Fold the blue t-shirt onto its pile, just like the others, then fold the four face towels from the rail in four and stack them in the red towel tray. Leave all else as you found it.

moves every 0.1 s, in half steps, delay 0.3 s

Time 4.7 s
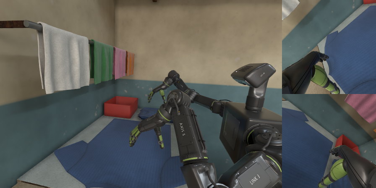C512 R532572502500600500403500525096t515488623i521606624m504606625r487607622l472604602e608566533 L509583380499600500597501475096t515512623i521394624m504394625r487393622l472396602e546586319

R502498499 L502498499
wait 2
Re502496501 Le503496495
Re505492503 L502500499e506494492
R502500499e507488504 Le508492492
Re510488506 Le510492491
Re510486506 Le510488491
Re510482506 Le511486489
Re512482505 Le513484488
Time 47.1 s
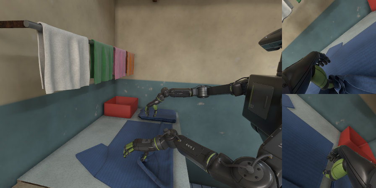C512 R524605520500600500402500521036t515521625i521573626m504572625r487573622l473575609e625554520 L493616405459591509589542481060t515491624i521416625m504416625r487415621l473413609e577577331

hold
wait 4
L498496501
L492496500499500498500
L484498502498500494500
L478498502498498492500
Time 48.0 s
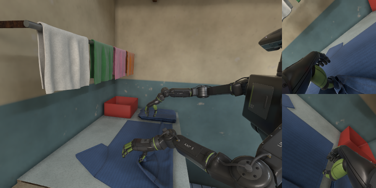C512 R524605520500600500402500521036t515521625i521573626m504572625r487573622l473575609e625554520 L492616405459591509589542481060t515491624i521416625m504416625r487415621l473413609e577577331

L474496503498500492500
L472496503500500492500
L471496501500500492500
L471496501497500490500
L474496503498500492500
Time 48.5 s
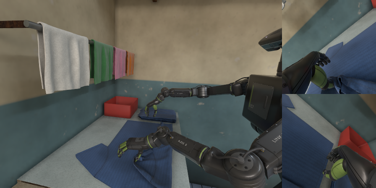C512 R524605520500600500402500521036t515521625i521573626m504572625r487573622l473575609e625554520 L486616406465593507591536481060t515491624i521416625m504416625r487415621l473413609e573573337

L478498504498500494500
L484498500498500494500
L488496501
hold
L501496498500500500500
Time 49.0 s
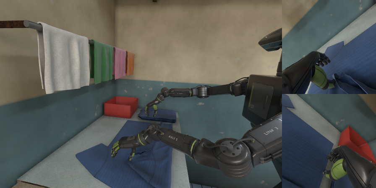C512 R524605520500600500402500521036t515521625i521573626m504572625r487573622l473575609e625554520 L479616407472596506594528480060t515491624i521416625m504416625r487415621l473413609e569569344

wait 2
L501498498
hold
R503498497 L501498498499500498500t500488500i500511500m500511500r500511500l500510500
R505500495 L501494498501500496500t500490500i500504500m500502500r500506500l500506500
R509502494 L499492498500500492500t500496500i500502500m500502500r500503500l500501500
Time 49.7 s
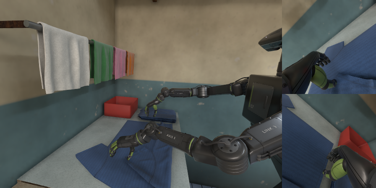C512 R524605520500600500402500521036t515521625i521573626m504572625r487573622l473575609e625554520 L478616407473596505594528480060t515491624i521416625m504416625r487415621l473413609e569568345

R514504490 L497490497497500490500t500497500i500505500m500505500r500505500l500503500
R515506488 L497488497497500488500i500505500m500505500r500505500l500504500
R517510487 L497486495498500484500t500497500i500505500m500505500r500505500l500503500
R519510487 L497486495497500482500t500493499i500504499m500502499l500503500
R519510485 L497486497496500485500t501481496i500511498m500505499
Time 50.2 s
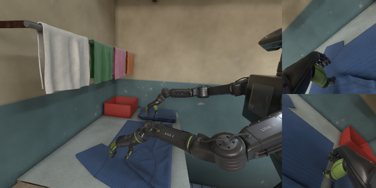C512 R526606518500600500402500521036t515521625i521573626m504572625r487573622l473575609e627554521 L478615407479598504596522480043t515482624i521424626m504423625r487424622l473421610e567565347

R517510487501500502500 L499486496496500485500t500498500i500502500m500501500
R515510488 L499486496498500486500t499506502i500497501m500500501
R513506488 L499488496499500488500t499510502
R510504491 L499492496497500490500
R509502494 L501494498498500494500
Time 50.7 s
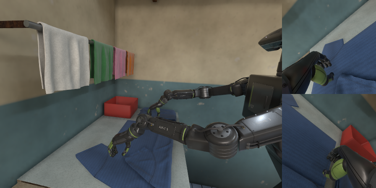C512 R530610515499600500402500521036t515521625i521573626m504572625r487573622l473575609e631556522 L477612406494600501598506480026t516471623i521432625m504428625r487427621l473425610e564559354

hold
L503496497
hold
hold
hold
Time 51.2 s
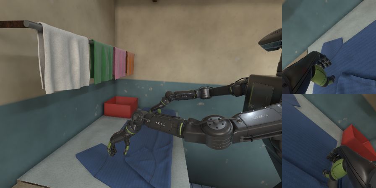C512 R532611514499600500402500521036t515521625i521573626m504572625r487573622l473575609e632557523 L477611406501600500598499480036t515479624i521428626m504427626r487427621l473425610e564557357

hold
L503498495
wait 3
B502500500
B508500500
B517500500
B526500500
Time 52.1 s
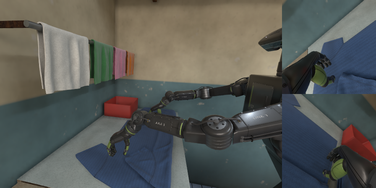C512 R532611514500600500402500521036t515521625i521573626m504572625r487573622l473575609e632556523 L476611406500600500598500480036t515479624i521428626m504427626r487427621l473425610e564557357

B534500500
B541500500
B546500499
B548500499
R504496499 B548500500
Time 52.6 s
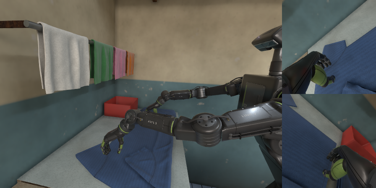C512 R520611517499600500402500521036t515521625i521573626m504572625r487573622l473575609e616557526 L464611409500600500598500480036t515479624i521428626m504427626r487427621l473425610e549556362

B547500500
B544500500
B539500500
B532500500
B523500499
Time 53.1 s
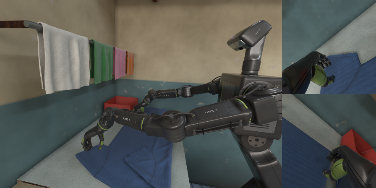C512 R494611524500600500402500521036t515521625i521573626m504572625r487573622l473575609e592556534 L439611416500600500598500480036t515479624i521428626m504427626r487427621l473425610e524557368

B514500499
hold
hold
hold
hold
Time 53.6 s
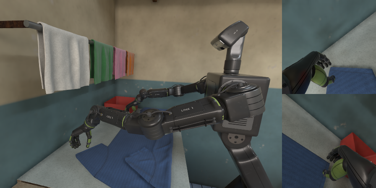C512 R481611528500600500402500521036t515521625i521573626m504572625r487573622l473575609e582556537 L425611420501600500598499479036t515479624i521428626m504427626r487427621l473425610e513557370

hold
hold
hold
hold
hold
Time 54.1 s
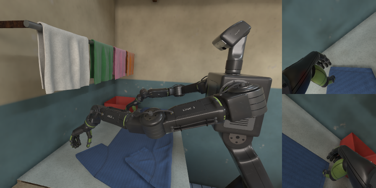C512 R482611528500600500402500521036t515521625i521573626m504572625r487573622l473575609e582557536 L426611420500600500598500479036t515479624i521428626m504427626r487427621l473425610e513557371

hold
R501502498 L503502497
R499506498 L503506497
R499512498 L503512497
R498514499 L505516495
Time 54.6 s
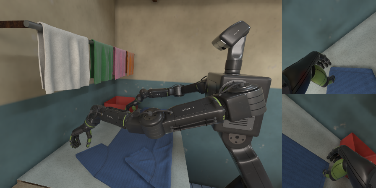C512 R482611528499600500402500521036t515521625i521573626m504572625r487573622l473575609e582557536 L426611419500600500598500480036t515479624i521428626m504427626r487427621l473425610e513557371

R498518499 L505518495
R498520499 L505518495
R499520498 L505518497
R499516498 L505518495
R499512498 L505512495
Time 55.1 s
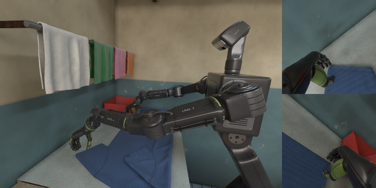C512 R481616528500600500402500521036t515521625i521573626m504572625r487573622l473575609e581559535 L426616419500600500598500479036t515479624i521428626m504427626r487427621l473425610e514559372

R499508498 L505508497
hold
R501498498
hold
hold
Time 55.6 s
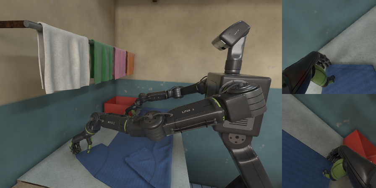C512 R481620528500600500402500521036t515521625i521573626m504572625r487573622l473575609e580560534 L427620419500600500598500479036t515479624i521428626m504427626r487427621l473425610e515560372

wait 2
R501498498 L503500497
R501502498 L503502497
R501504498 L504504499
R501504498 L503504497
R501504498 L503504497
R503504497 L503504497
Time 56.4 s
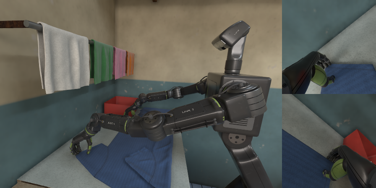C512 R480621528500600500402500521036t515521625i521573626m504572625r487573622l473575609e580560534 L427621419500600500598500479036t515479624i521428626m504427626r487427621l473425610e515560373

R503504497 L503504497
R501504498 L505506497
R499504498 L505506497500500500500
R502506499 Li501499500
hold
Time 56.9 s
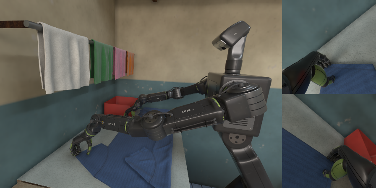C512 R481622528499600500402499521036t515521625i521573626m504572625r487573622l473575609e580561533 L426622419500600500598500479036t515479624i521428625m504428625r487427621l473425610e515560374

hold
Rt500501499 Lm499500500
Li500499500
hold
Rt500504500i500494500m500495500r500495500l500496500 Lt500495500i500504500m500505500r500505500l500504500
R506506498 L507504496
R510506497r500495500l500495500 L511504495t500495500m500505500r500505500l500504500
R512506497t500504500i500494499m500495500r500495500l500495500 L513506494t500495500i500504500m500505500r500505500l500505500
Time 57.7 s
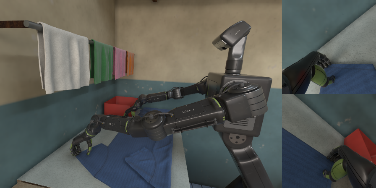C512 R480623528499600500402499521035t515521624i521572626m504571625r487572622l473574609e580561533 L426622419499600500598501479035t515478624i521429625m504429625r487428622l473426610e515560374

R512506497t500504500i500494499r500495500l500495500 L511506495t500495500i500504500m500505500r500505500
R510506497i500495500m500495500r500495500l500495500 L511506495t500496500i500504500m500505500r500505500l500505500
R510506497t500503500i500496500m500495500r500495500l500495500 L513506494t500495500i500504500m500505500r500505500l500505500
R510506497i500496500m500495500r500495500l500495500 L511508495t501495500i500504500m500505500r500505500l500506500
R512506497t500502501i500495500m500495500r500494500l500495500 L511508495t500496500i500504500m500505500r500505500l500506500
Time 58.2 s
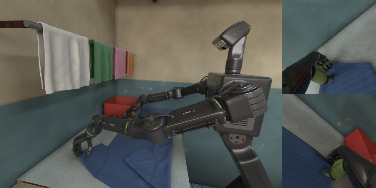C512 R482623528499600500402499521021t515527624i521563625m504564625r487563622l472566609e581561534 L428622419499600500598501479021t514471624i521434625m504437625r487437622l472433610e515562371

R512506497t500502501i500495500m500495500r500494500l500495500 L513508494t500495500i500504500m500505500r500505500l500506500
R512506497501500498500t500502501i500495500m500495500r500494500l500494500 L513508494t500495500i500504500m500505500r500505500l500506500
R512506497t500503501i500494500m500495500r500494500l500494500 L511508495t501495500i500505500m500505500r500505500l500506500
R510506497t500503501i500494500m500495500r500494500l500494500 L511508493t501495500i500505500m500505500r500505500l500506500
Rt500504500i500494499m500495500r500494500l500494500 Lt501495500i500505500m500505500r500505500l500506499
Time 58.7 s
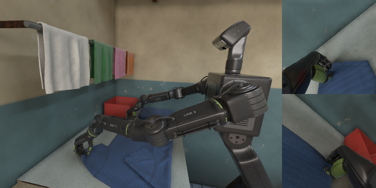C512 R483623528499600500402499521008t515533624i521557626m504556625r487554622l472557609e582561535 L430622418499600501598501479007t514464624i521440625m504444625r487445622l472443610e516563368

R506508498t500505500i500493499m500495500 Lt500494500i500505500m500506500r500505500
Rt500506499m500494499 L505508497t500493500i500506500m500506500
R506508498t500506498i499495498m500497498 Lt500492499i500506499m500501499r500501500
Rt502522492i498488495m500493496 Lt500497498i500508498
R506508498t504534484i498481491m501489494 Lt501482494i499511496m501507497r501502499
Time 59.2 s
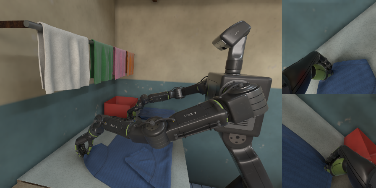C512 R484622527499600500402499521000t515536625i522551626m504552627r487547622l472550610e583561535 L431622418499600500598501479000t515461626i521445626m503450627r487452622l472450609e516564367

Rt505539480i498479490m501487494 Lt503469487i498518493m501511496r501504498
L505508497t505456479i497523489m502514494r501505498
hold
hold
Li497524489
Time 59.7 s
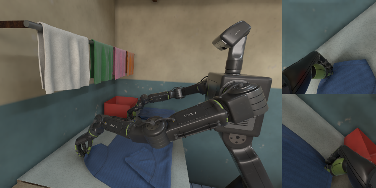C512 R484622527499600500402499521000t515538625i521551626m503551626r487547622l472549609e583561535 L431622418499600500598501479000t515458626i521447626m502452626r488456620l472450609e516564367

Lt505460479
hold
hold
hold
hold
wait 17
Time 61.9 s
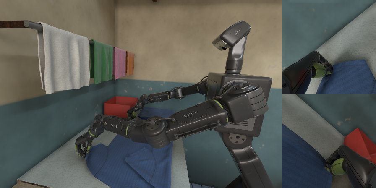C512 R484623527500600500402500521000t516538625i521551626m503549626r487547622l472549609e583561535 L431622418499600500598501479000t514457625i521447626m502452626r488457620l472450609e516564367

hold
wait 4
R506506498500500500500 L505504495
R506504498 L507498494
R505500497501500502500 L509490494500500500500
R505496497 L509480495
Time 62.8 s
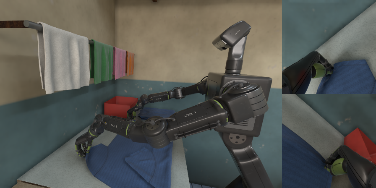C512 R484623527499600500402499521000t516538625i521551626m503549626r487547622l472549609e583561535 L431622418500600500598501479000t514457625i521447626m502452626r488457620l472450609e516564367

R508494498501500504500 L509472495501500502500
R508490498 L510468497
R506488498501500504500 L509470495
R503486497501500504500 L507470496
R503488497501500504500 L507472496501500502500
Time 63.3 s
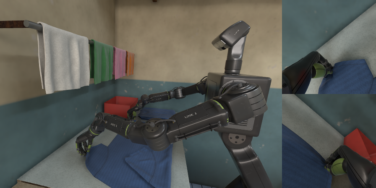C512 R485622527497600500402497521000t516539624i521551626m503548625r487547622l472549609e585561536 L432618417499600500598501479000t514457625i521447626m502451626r488457620l472450609e516564362

R503490497 L507476496
R504492499501500502500 L508480498
L506484498
R501494498501500502500
hold
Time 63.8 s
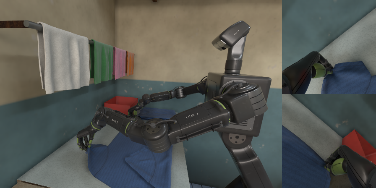C512 R486620527495600501402495521000t516539624i521551626m503547625r487547622l472549609e587560537 L434611417498600500598502479000t514457625i521447626m502451626r488457620l472450609e515562359

hold
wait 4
L502498499
hold
hold
L501496498
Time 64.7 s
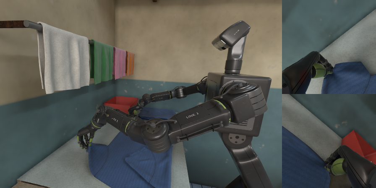C512 R485619527494600501402493521000t516539624i521551626m503547625r487547622l472549609e587560537 L434610417498600500598502479000t514457625i521447626m502451626r488457620l472450609e515562359

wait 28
R503494497 L505490497
R505490497501500502500 L511480495
R506486498502500506500 L517468493
R508484498502500506500 L523462494499500498500
R511482495502500506500 L527458493
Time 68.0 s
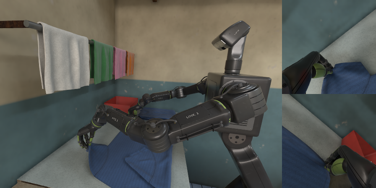C512 R486618527493600501402493521000t516539624i521551626m503547625r487547622l472549609e588560538 L435608417498600500598502479000t514457625i521447626m502451626r488457620l472450609e515562357

R511482495502500506500 L531458492
R511482495502500506500 L535460491499500498500
R514484496502500506500 L539464490e500488475
R515486496502500506500 L541466489
R517486495502500506500 L544468488
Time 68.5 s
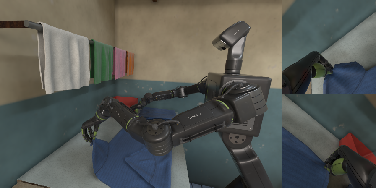C512 R488614527487599503403487521000t516539624i521551626m503547625r487547622l472549609e592559540 L442598415499600500598501479000t514457625i521447626m502451626r488457620l472450609e515560351

R517488495502500508500 L546472488
R517490493502500506500 L549476489
R517490495502500506500 L549480489
R517490495502500506500 L548482487
R519492495502500506500 L550484487
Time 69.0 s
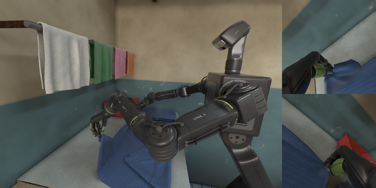C512 R492611526482598504404481521000t516539624i521551626m503547625r487547622l472549609e597558542 L454590413499600500598501479000t514457625i521447626m502451626r488457620l472450609e517559343

R519490493502500506500 L551486488
R519492495502500506500 L553488488
R519496495502500506500 L553490488e508496475
R519496495502500506500 L552494486
R520498497502500506500 L552498486
